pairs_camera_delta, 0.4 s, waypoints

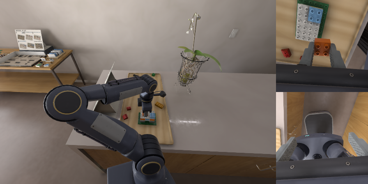R 404 211 118, 0 72 69, 24 67 -70, 110. L 43 122 639, 0 72 70, 6 70 -72, 30. Base. Head 76 44. Camera 680, 0 -72 -70

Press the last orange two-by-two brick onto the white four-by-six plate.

R: position x=+0 y=+0 z=+0 rotation rx=+0.1 ry=+0.0 rz=+0.0 | L: position x=+21 y=+5 z=+41 rotation rx=-0.5 ry=+5.6 rz=+5.0 grip=-29 | base forward=+0 left=+0 turn_left=+0.0 | head pan=-0.5 tilt=-0.1
